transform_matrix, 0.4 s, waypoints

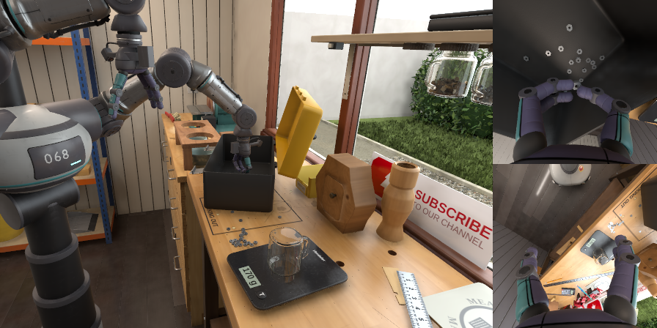R 324 23 357, 0 0 -100, 0 100 0, 83, tips 0 -50 96, 8 49 97, -8 49 97. L 337 393 104, 0 0 -100, 86 -51 0, 3, tips 0 8 85, 8 -7 85, -8 -7 84. Camera 722 -346 462, -42 83 -37, 89 46 3
right matrix: -1.000 -0.002 -0.001 0.324 -0.002 1.000 0.000 0.023 0.001 0.000 -1.000 0.357; gripper: 0.083; thumb: 0.000 -0.050 0.096; index: 0.008 0.049 0.097; middle: -0.008 0.049 0.097
left matrix: 0.507 0.862 0.000 0.337 0.862 -0.507 0.001 0.393 0.001 -0.001 -1.000 0.104; gripper: 0.003; thumb: 0.000 0.008 0.085; index: 0.008 -0.007 0.085; middle: -0.008 -0.007 0.084

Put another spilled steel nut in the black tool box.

right matrix: -1.000 -0.002 -0.001 0.325 -0.002 1.000 0.001 0.023 0.001 0.001 -1.000 0.357
left matrix: 0.507 0.862 0.000 0.337 0.862 -0.507 0.003 0.393 0.003 -0.001 -1.000 0.100; gripper: 0.000; thumb: 0.000 0.005 0.082; index: 0.008 -0.004 0.083
